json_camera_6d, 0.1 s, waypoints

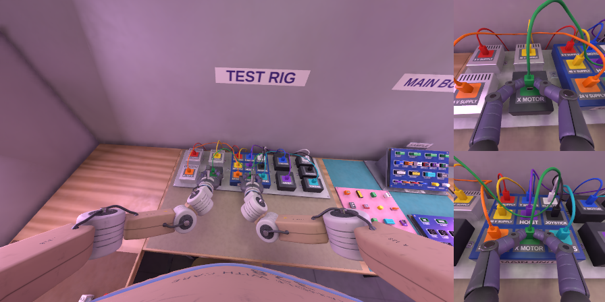R 114 115 726, 10 -32 94, 99 8 -8, 8, tips 0 -12 143, 0 13 145. L -66 98 728, 9 -31 95, 99 6 -8, 10, tips 0 14 145, 0 -13 146. Base. Head 0 48. Camera 1490, 0 -67 -75
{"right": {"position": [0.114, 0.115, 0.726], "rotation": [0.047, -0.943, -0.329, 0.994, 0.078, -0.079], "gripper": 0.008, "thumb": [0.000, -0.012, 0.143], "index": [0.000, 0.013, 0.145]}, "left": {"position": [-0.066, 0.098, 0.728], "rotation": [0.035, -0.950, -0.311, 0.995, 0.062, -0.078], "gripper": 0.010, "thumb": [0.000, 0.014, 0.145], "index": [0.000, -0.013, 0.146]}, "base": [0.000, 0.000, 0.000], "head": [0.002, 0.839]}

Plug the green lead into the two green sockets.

{"right": {"position": [0.114, 0.119, 0.728], "rotation": [0.042, -0.950, -0.308, 0.994, 0.071, -0.083], "gripper": 0.000, "thumb": [0.000, 0.023, 0.119], "index": [0.000, -0.038, 0.101]}, "left": {"position": [-0.067, 0.105, 0.735], "rotation": [0.038, -0.950, -0.309, 0.995, 0.064, -0.075], "gripper": 0.000, "thumb": [0.000, -0.006, 0.136], "index": [0.000, 0.015, 0.131]}, "base": [0.000, 0.001, 0.001], "head": [0.007, 0.838]}
